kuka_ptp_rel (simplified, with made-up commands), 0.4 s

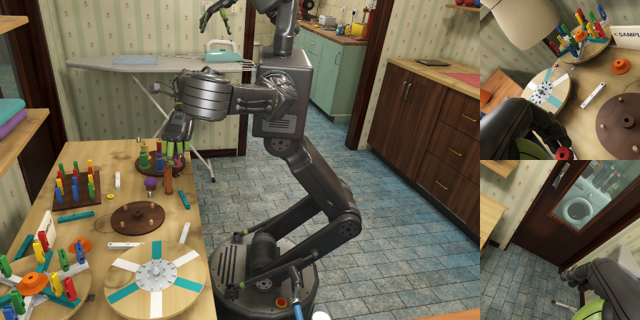R joints 46 111 2 115 114 -92 24, 286 -400 1206, 0 0 -100, 100 0 0, 96, tips 15 -12 123, 21 106 124, 4 106 125, -13 107 122, -28 104 102. L joints 121 60 -117 141 85 -113 156, 313 310 964, 1 0 -100, -15 -99 0, 13, tips 15 -34 124, 23 -61 125, 6 -63 125, -10 -42 56, -22 -42 51. Torso joints 372. Base. Camera 99 1139 1437, 3 -87 -49, -100 -6 5

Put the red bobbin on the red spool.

R: PTP_REL {A1 0.14, A2 -0.10, A3 -0.18, A4 0.09, A5 -0.10, A6 0.01, A7 0.03}
L: PTP_REL {A1 -1.14, A2 -14.55, A3 0.28, A4 -2.02, A5 -1.80, A6 7.98, A7 -3.31}
L: GRIP(0.2)
